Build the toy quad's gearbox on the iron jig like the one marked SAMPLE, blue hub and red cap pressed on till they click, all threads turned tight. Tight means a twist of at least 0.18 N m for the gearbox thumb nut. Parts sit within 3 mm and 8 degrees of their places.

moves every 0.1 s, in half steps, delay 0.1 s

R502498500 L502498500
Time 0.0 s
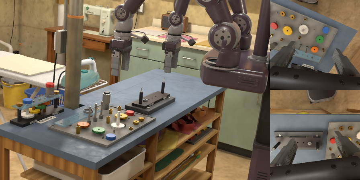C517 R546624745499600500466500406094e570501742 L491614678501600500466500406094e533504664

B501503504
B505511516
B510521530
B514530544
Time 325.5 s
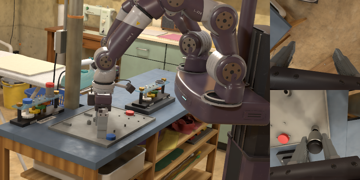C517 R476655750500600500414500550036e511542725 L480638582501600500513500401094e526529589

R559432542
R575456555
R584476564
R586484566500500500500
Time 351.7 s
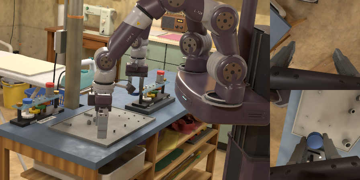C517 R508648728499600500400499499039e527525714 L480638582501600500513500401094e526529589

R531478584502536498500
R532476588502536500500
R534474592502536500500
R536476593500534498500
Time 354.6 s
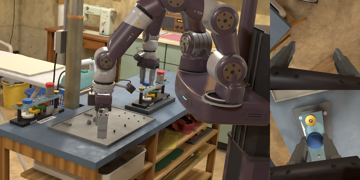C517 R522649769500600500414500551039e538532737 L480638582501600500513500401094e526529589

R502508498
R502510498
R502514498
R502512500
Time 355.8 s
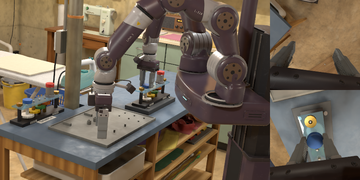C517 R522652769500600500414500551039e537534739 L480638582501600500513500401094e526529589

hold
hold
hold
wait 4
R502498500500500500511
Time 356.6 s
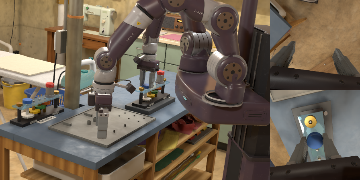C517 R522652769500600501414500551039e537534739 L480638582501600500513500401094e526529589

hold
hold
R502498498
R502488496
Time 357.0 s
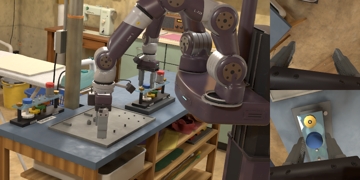C517 R522652770500600500414500551050e537534739 L480638582501600500513500401094e526529589

R502470496
R502448498
R502428498
R502418498
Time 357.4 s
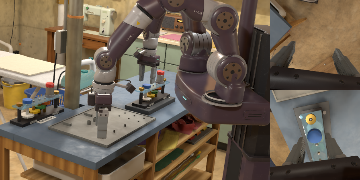C517 R522644769500600501414500551050e539530736 L480638582501600500513500401094e526529589

R502418498
R502430498
R502448498
R502466500
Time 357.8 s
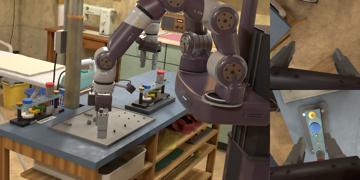C517 R522628769500600501414499551050e543520727 L480638582501600500513500401094e526529589

R502484500
hold
R502498498
hold
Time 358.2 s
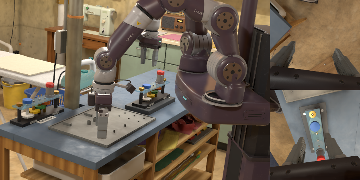C517 R522625769500600501414500551050e544518725 L480638582501600500513500401094e526529589

hold
hold
hold
hold
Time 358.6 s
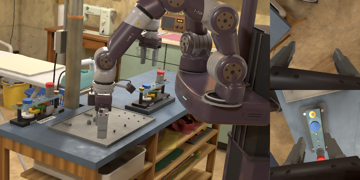C517 R522625769500600500414500551050e544518725 L480638582501600500513500401094e526529589

hold
hold
hold
hold
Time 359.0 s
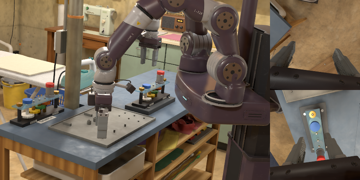C517 R522625769500600500414500551050e544518725 L480638582501600500513500401094e526529589

done
